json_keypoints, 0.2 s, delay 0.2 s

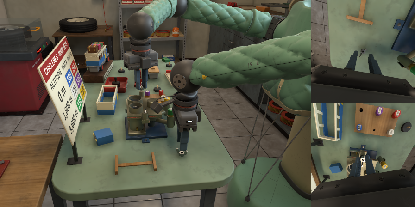R 807 180 131, 0 0 -100, -93 -37 0, 15. L 703 421 48, 0 1 -100, 1 -100 -1, 32. Base. Camera 854 1016 496, -10 -88 -46, -99 11 1
{"right": {"points": [807.0, 180.4, 251.2, 823.1, 186.7, 131.2, 790.8, 174.0, 131.2]}, "left": {"points": [702.3, 420.1, 167.6, 702.9, 394.9, 47.4, 702.6, 446.6, 47.7]}, "base": [0.0, 0.0, 0.000]}

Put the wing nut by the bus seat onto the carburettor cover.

{"right": {"points": [806.4, 179.8, 247.7, 816.8, 179.4, 127.8, 796.8, 180.9, 127.7]}, "left": {"points": [702.5, 420.0, 167.5, 703.0, 394.9, 47.3, 702.7, 446.6, 47.6]}, "base": [0.0, 0.0, 0.001]}
